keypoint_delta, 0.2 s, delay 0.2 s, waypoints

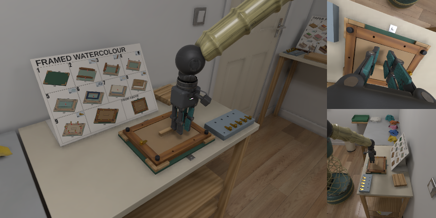R 84 433 604, -2 100 0, -78 -2 -63, 23. Camera 1316, 3 52 85, 100 -5 0

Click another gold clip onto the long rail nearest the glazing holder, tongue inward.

R599500531502500498502500498
